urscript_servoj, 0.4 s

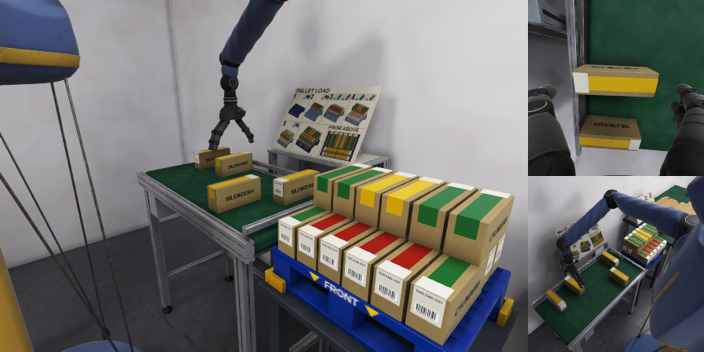R joints 83 37 -111 93 -65 -7 -11, 763 -229 129, 0 0 -100, -92 38 0, 152, tips 0 -107 166, 15 106 168, -15 106 168. Torso joints 915. Base. Camera -343 -879 372, 87 39 -30, 41 -91 -2
servoj([1.4560, 0.6386, -1.9413, 1.6245, -1.1383, -0.1216, -0.1983])
rq_move(0)
set_thumb([0.000, -0.107, 0.166])
set_index([0.015, 0.106, 0.168])
set_middle([-0.015, 0.106, 0.168])
set_torso([0.915])
set_base([0.000, 0.000, 0.0000])

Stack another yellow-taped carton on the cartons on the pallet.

servoj([1.4161, 0.6253, -1.9532, 1.5879, -1.0992, -0.1493, -0.2432])
set_base([0.000, 0.000, 0.0004])
